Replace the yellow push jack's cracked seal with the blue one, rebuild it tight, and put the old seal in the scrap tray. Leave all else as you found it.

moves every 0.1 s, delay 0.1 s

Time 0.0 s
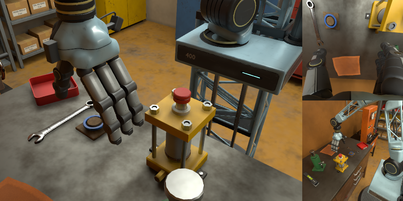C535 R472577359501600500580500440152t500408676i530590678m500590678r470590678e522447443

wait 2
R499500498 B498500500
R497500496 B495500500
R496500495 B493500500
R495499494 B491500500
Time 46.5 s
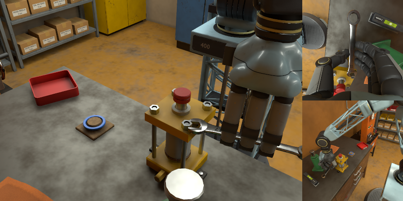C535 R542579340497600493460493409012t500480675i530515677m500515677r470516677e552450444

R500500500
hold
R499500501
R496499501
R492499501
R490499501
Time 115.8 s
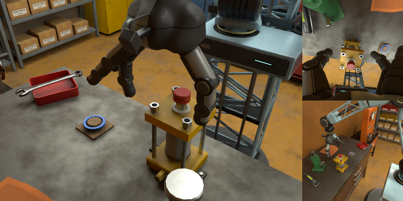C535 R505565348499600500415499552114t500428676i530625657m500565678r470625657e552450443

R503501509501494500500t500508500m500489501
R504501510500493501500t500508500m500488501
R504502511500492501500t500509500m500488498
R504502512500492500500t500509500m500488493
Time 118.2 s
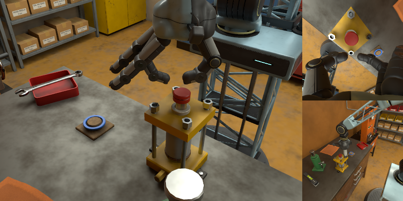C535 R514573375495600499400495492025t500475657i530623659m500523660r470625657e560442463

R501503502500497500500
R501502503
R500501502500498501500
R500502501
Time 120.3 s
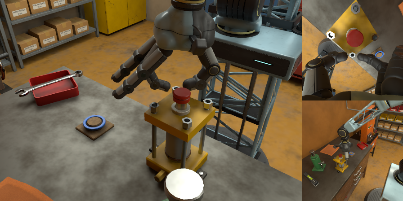C535 R514579376494600499401494488026t500474658i530623659m500523660r470625657e559443462

R500506500
R500503500
hold
Rt500502500i500502498m500498500
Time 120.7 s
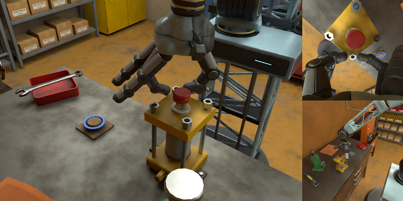C535 R514581376494600499401494488026t500474658i530623659m500523660r470625657e558443461

Rt500506500m500495500
hold
Rm500495500
Rt500503500m500495500
Rt500503500m500495500
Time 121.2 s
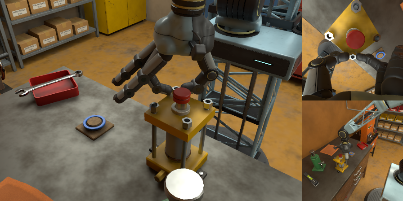C535 R514581376494600499401494488016t500479658i530622660m500518660r470625657e558443461

Rt500500499m500497498
Rt500504497i500499500m500491495r500497503
Rt500507495i500496504m500485491r500493506
Rt500508495i500493505m500485491r500492506
Rt500510495i500493505m500484491r500492506
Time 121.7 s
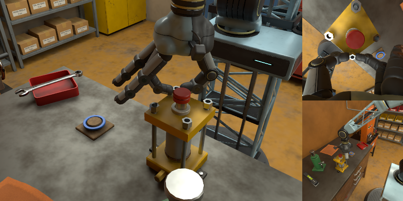C535 R514581376494600499401494488012t500480657i530618663m500516659r470622659e558443461

Ri500492506m500484492r500492506
Rt500509496i500492505r500492505
Ri500493504r500492505
R500500500500499500500i500497502r500492505
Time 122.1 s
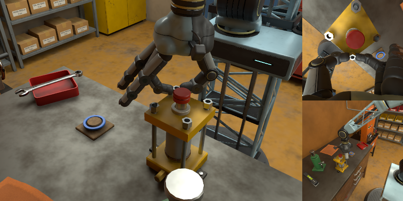C535 R514581376494600499401494488011t500481657i530609669m500515659r470612667e558443461

R500500500500493500500i500495503r500492505
R500499500500488500500r500492505
R500497500500490500500i500497501r500493504
R500495500i500498501
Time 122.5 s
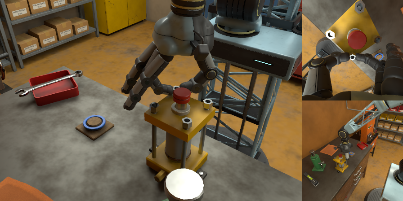C535 R514581376494600499402494480011t500481657i530603673m500515659r470602673e558443461

R500494499500500500500i500498501
R500494498500503500500i500496502
R501496494500506500500
R501499490500508500500
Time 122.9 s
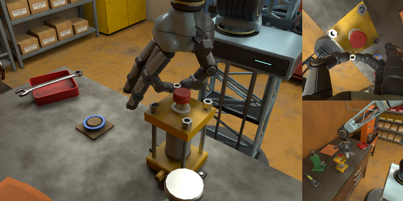C535 R514579376494600499403494477011t500481657i530600674m500515659r470598675e559443462

R501503489500507500500
R501506491500505500500i500498500r500499500
R501507495500503500500
R500506498i500498501r500499500
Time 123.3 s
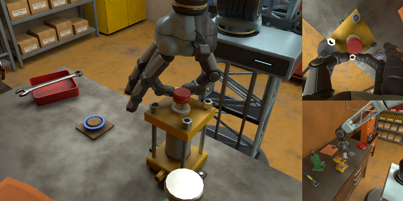C535 R515580372494600499401494487011t500481657i530597676m500515659r470597676e558444459

R500505500r500498501
R500504501
hold
hold
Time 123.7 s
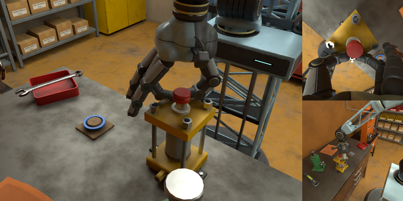C535 R515582371494600499401494488011t500481657i530595676m500515659r470595676e557444457

hold
Rt500507497m500487494
Rt500502499m500495498
Rt500499500m500499500
Rm500500499
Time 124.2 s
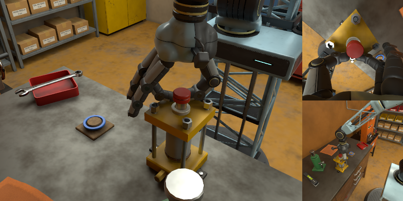C535 R515582371494600499401494488012t500481657i530595676m500516660r470595677e557444457

Rt500499500m500500499
Rt500499500m500500499
Rt500497500m500502499
Rt500493501i500510495m500506500r500510495
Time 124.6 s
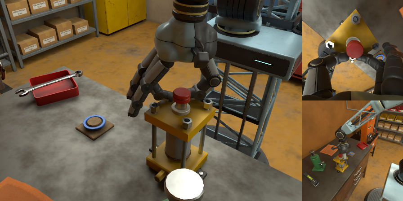C535 R515582371494600499401494488015t500480657i530595676m500518660r470595677e557444457

Rt500492501i500517491m500507500r500517491
Rt500492501i500521487m500505500r500518489
Rt500494501i500518487m500501500r500515490
R500501500t500496502i500512490r500512491
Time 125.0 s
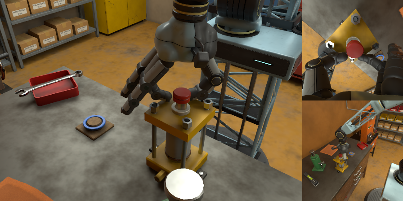C535 R515582371494600499401494488027t500474657i530611668m500524660r470609669e557444457

Ri500508493r500510492
Rr500507494
R500500500t500499502
R500494500500501500500t500499502
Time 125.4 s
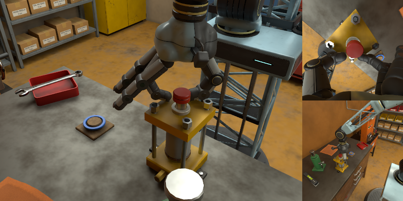C535 R515582371495600499401494488029t500471657i530623658m500523660r470622659e557444457

R499485499500503500500t500499502i500501499
R497475497500509500500t500502501
R494469495500515500500t500504499
R487467490500524500500
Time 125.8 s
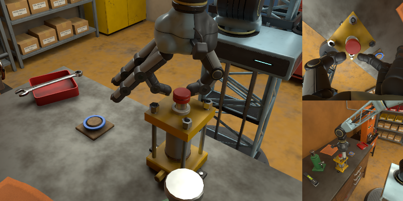C535 R514576371495600500400495493029t500471659i530624657m500523660r470624657e558444459

R481470486501532500500
R478482482501536500500e489506484
R479497481501535500500
R483513486500529500500
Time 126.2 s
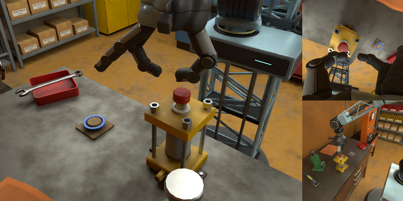C535 R508565366495600503406494534026t500474658i530625657m500523660r470624657e557444457

R489523491500522500500
R495522496500513501500
R498517498500507501500
R499510500500503500500
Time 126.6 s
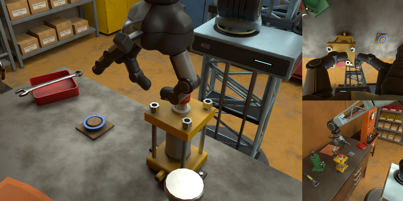C535 R503572361496600505422494563026t500474658i530625657m500523660r470624657e553448448

R499505500500502500500
R499502500
hold
hold
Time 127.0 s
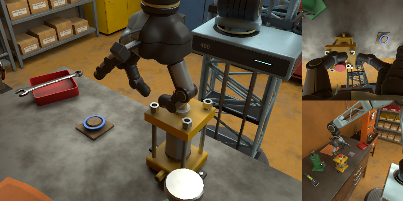C535 R502575361496600505425493566026t500474658i530625657m500523660r470624657e552449447

hold
hold
R500506500
R500512500
R500515500
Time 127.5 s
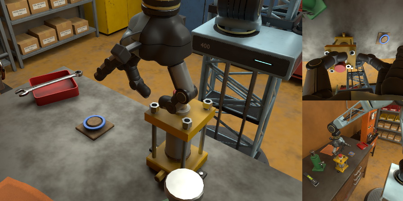C535 R502576361496600505425493565026t500474658i530625657m500523660r470624657e552449447

R500512500
R500508501
R500505500m500499500
Rt500504500m500495500
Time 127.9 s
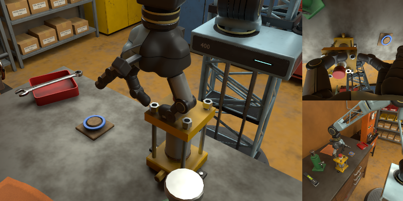C535 R502581361496600505425493565026t500474658i530625657m500523660r470624657e551450444

Rt500508500m500492500
Rt500510500m500495500
Rt500504500m500495500
Rt500498500m500499500
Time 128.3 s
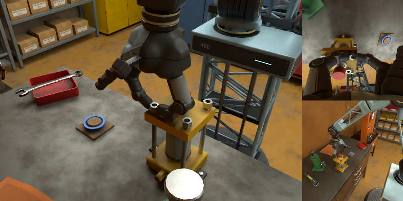C535 R502581361496600505425493565014t500481658i530625657m500518660r470624657e551450444

Rt500500497i500497503m500492496r500498501
Rt500505496i500493506m500487493r500495504
Rt500509495i500493506m500484491r500493506
Ri500492506r500492506
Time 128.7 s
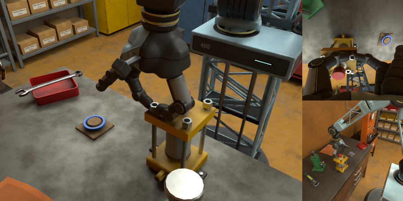C535 R502581361496600505425493566012t500480657i530620661m500515659r470621660e551450444

Rt500510496i500492506m500484492r500492506
Rt500509496i500492506r500492506
R500500500500498500500i500492505r500492505
R500500500500493500500i500492505r500492505
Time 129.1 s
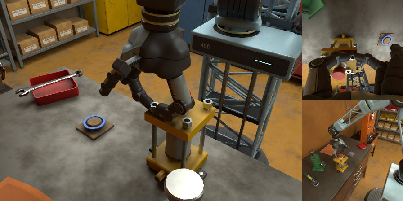C535 R502581361496600505425493565011t500481657i530611668m500515659r470612667e551450444

R500499500500488500500i500492505r500492505
R500497500500490500500i500492505r500492505
R500495500i500492504r500492504
R501494500500501500500
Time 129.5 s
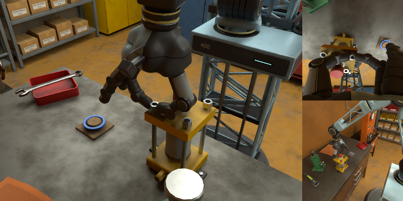C535 R502580361495600505417494555011t500481657i530601674m500515659r470602673e551450445

R501494500500505500500
R502496500500510500500i500497501r500497501
R502498501500516500500
R503499501500522500500
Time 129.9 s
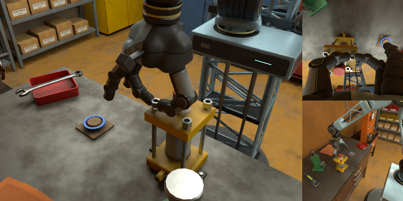C535 R503578361496600505423494563011t500481657i530596676m500515659r470596676e552449446

R504499501500527500500
R506500500500530500500
R506501501500531500500
R506502501500529500500
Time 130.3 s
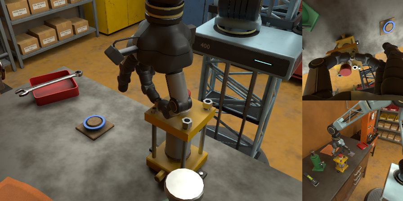C535 R505578361498600506453493588011t500481657i530595676m500515659r470595676e554449444

R506502501500525500500
R505503501501519500500
R504504500500513500500
R501505500500507500500
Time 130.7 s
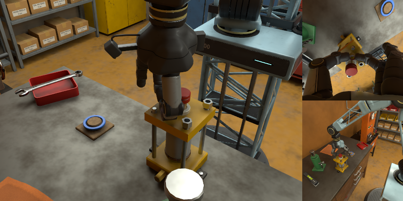C535 R507579362500600507484493598011t500481657i530595676m500515659r470595676e556449443

R500506501
R500506500
R500505500
hold
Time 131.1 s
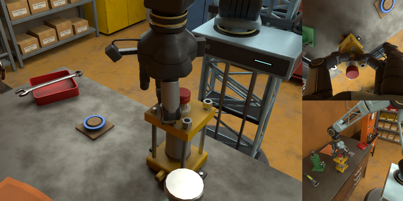C535 R507582362500600507488493599011t500481657i530595676m500515659r470595676e556450442

hold
Rt500506497m500487494
R500501500t500502499m500495498
Rt500499500m500499500
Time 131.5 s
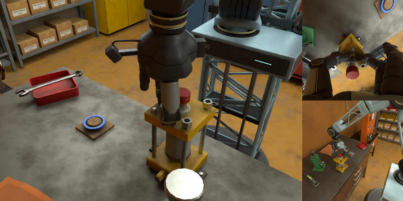C535 R507582362500600507488493599011t500481657i530595676m500515660r470595676e556450442

Rm500500499
Rt500499500m500500499
Rt500498500m500500499
Rt500496500m500502499
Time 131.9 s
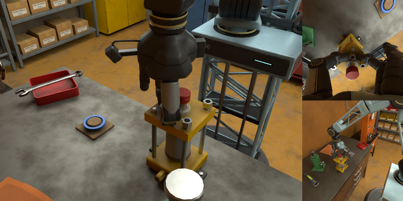C535 R507582362500600507488493599014t500480656i530595676m500518660r470595676e556450442

Rt500493501i500510495m500506499r500510495
Rt500492502i500519489m500507500r500519489
Rt500492502i500520488m500504500r500520488
Ri500518488m500501501r500518488
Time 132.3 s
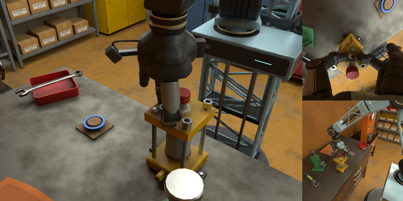C535 R507582362500600507488493599025t500475656i530608669m500523659r470608669e556450442

Rt500495503i500511492r500511492
R500500500i500508494r500507494
R500495500500497500500r500504496
R501490498500492500500
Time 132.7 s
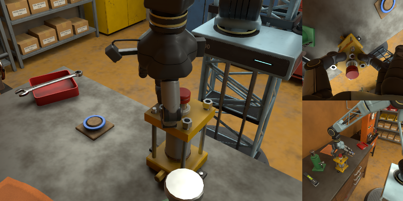C535 R507581362500600507487493599029t500471658i530623659m500523660r470622659e556450442

R504488496500481500500t500501501i500501499
R506490493500471500500t500504499
R508492490500463500500
R510491487500459500500
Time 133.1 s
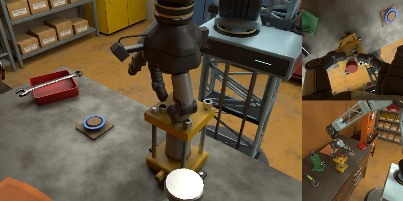C535 R509577360498600506458493590028t500472659i530624657m500523660r470624657e556449444

R511490486500458500500
R511491486500458500500
R511493487499458500500t500501500
R511496487499459500500
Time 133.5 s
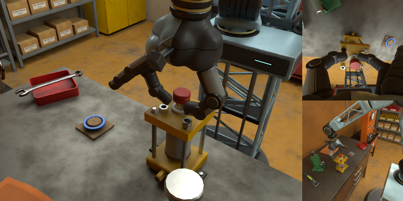C535 R513574354495600504414494550027t500473658i530624657m500523660r470624657e556449445

R509499490499463500500
R507502491500468500500e492501501
R504503495500477500500
R502503497500485500500
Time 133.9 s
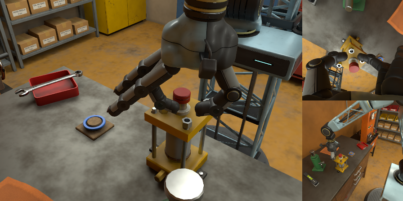C535 R517574350494600501400494502026t500474658i530624657m500523660r470624657e554449446

R501503499499492500500
R501502499499496500500
R500500500500498500500
hold
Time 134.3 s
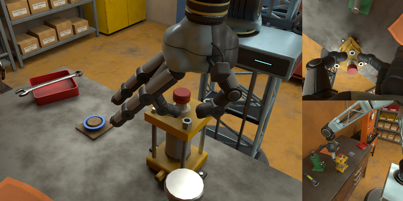C535 R517575349494600499401494491026t500474658i530624657m500523660r470624657e553449446

R500500500
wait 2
R500507500
R500513501
R500515501500499499500
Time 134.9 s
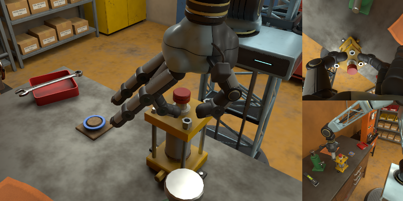C535 R517575349494600500401494490026t500474658i530624657m500523660r470624657e552449445

R500511500
R499507500
R500505500
hold
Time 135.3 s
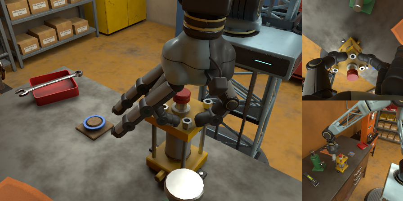C535 R517580349495600500401495490026t500474658i530624657m500523660r470624657e551450443

R500501501
Rt500502500m500498500
Rt500505500m500495500
R500500500t500508500m500495500
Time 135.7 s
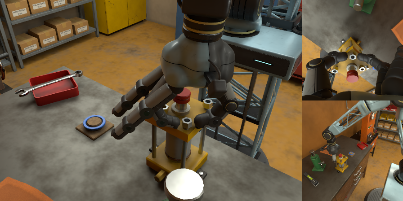C535 R517581349495600500401495490024t500475658i530624657m500522660r470624657e551450443

Rt500504500m500495500
Rt500503500m500495500
Rt500498500m500499500
Rt500502498i500498502m500494497r500498502
Rt500506495i500493506m500488493r500495505
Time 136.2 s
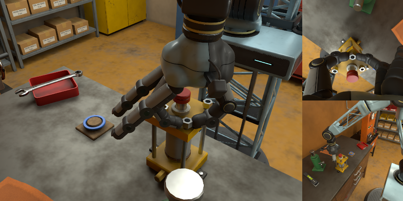C535 R517581349495600500401495490015t500479659i530624657m500517661r470624657e551450443

Rt500510494m500484491r500493506
Ri500492506r500492506
Rt500510496i500492506m500485492r500492506
Ri500492506r500492506
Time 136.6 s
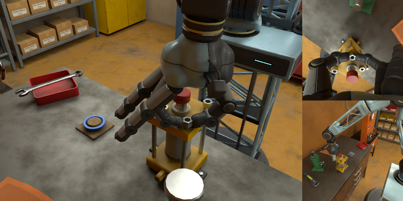C535 R517581349495600500401495490011t500481657i530617663m500515659r470617663e551450443

R500500500500499501500i500492505r500492505
R500500500500493501500i500492505r500492505
R500499500500488500500i500492505m500484492r500492505
R500497500500491500500i500492505r500492505
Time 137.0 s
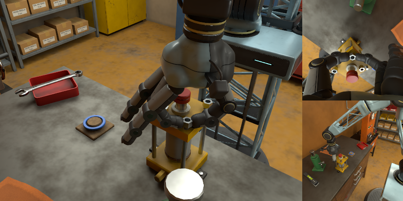C535 R517581349494600500401494486011t500481657i530607670m500516659r470608670e551450443

R500495500i500494503r500492504
R500494501
R500494503500502500500
R499496507500505499500i500497501r500496501
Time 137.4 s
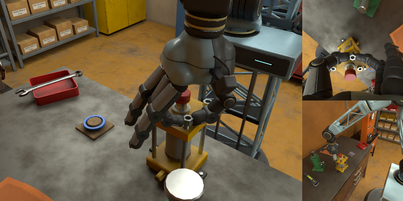C535 R517579349494600499403494478011t500481657i530599675m500516659r470598675e551450444

R499499511500507499500
R498502511500506500500i500496501r500498501
R499505509500504500500
R500507504500502500500
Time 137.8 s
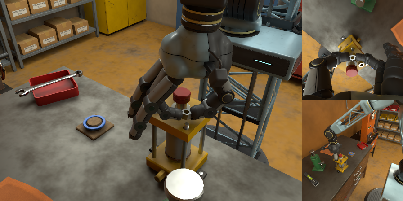C535 R517579353495600499401495486011t500481657i530596676m500516659r470595676e552449447

R499507502
R499505500
R500504500
hold
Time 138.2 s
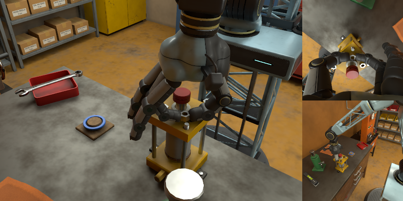C535 R516582354495600499401495487011t500481657i530594676m500516659r470595676e552449446

hold
Rt500506497m500488494
Rt500502499m500495498
Rt500499500m500499500
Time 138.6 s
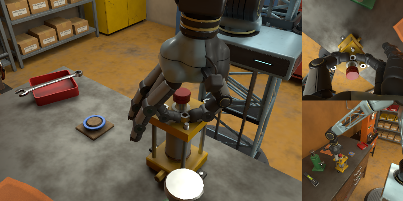C535 R517582354495600499401495487011t500481657i530594676m500516659r470595676e552449446

Rm500500499
Rt500499500m500500499
Rt500499500m500500499
Rt500496500i500502499m500503499r500502499
